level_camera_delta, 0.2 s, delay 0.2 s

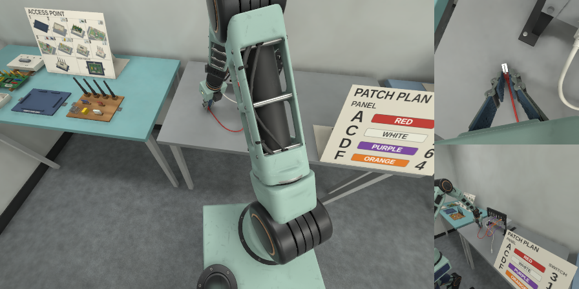R -45 616 606, -18 94 29, 84 -1 54, 12. Base. Camera 640, 0 85 53, 100 0 0

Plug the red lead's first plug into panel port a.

R500499500500500500515 B500500500
